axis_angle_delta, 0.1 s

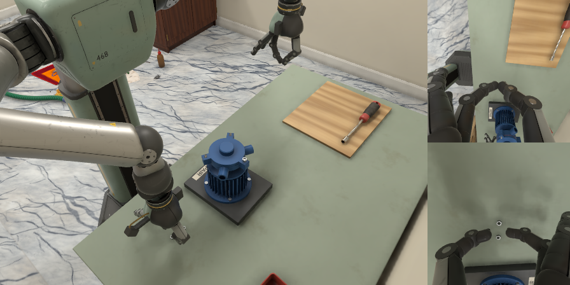R 508 -212 32, 1 0 -100, -100 1 -1, 22, tips 0 -21 129, 23 103 129, 0 19 131, -23 100 131. L 454 340 232, 1 0 -100, 100 0 1, 0, tips 0 7 144, 23 -91 138, 0 -7 146, -23 -91 138. Base. Camera 869 -401 761, -48 49 -73, 75 66 -5

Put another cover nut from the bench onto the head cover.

right position: -0.1 0.0 -0.6; rotation: 0.00 0.01 -1.00 6.8; gripper: 2.2; thumb: 0.0 0.0 0.0; index: 0.0 0.0 0.0; middle: 0.0 -0.1 0.0; ring: 0.0 0.3 -0.3
left position: 0.0 0.0 0.0; thumb: 0.0 -0.2 -0.1; index: 0.0 0.0 0.0; middle: 0.0 0.4 -0.2; ring: 0.0 0.0 -0.1
base: 0.0 0.0 0.0
